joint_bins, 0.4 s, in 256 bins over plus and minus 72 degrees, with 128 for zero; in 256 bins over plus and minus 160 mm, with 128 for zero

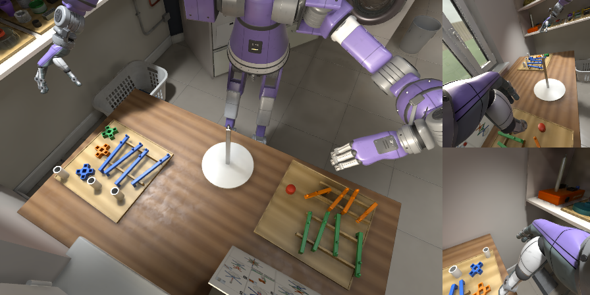R joints 18 124 -48 94 48 3 131, 413 -624 270, 47 27 -84, 49 -87 0, 96, tips 15 -12 123, 21 106 124, 4 106 125, -13 107 122. L joints 81 54 -30 71 104 -100 -42, 499 318 320, -16 -20 -97, -47 88 -11, 45, tips 15 -17 124, 21 -77 125, 4 -77 125, -12 -78 122. Torso joints 479. Base. Camera 896 80 918, -50 -13 -86, -24 97 -1

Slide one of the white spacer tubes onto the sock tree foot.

128 128 128 128 128 128 128 255 128 128 128 128 128 128 128 128 128 128 128 128 128 128 128 128 128 128 128 120 128 128 128 128 128 128 128 128 128 128 128 128 128 144 97 134
